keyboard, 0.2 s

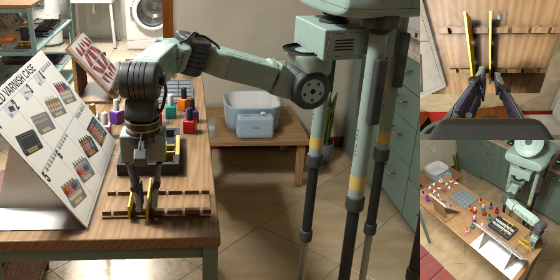R -123 517 891, 0 100 0, 100 0 3, 16. Base. Camera 562, 0 40 92, 100 -1 0

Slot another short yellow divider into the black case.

> x16
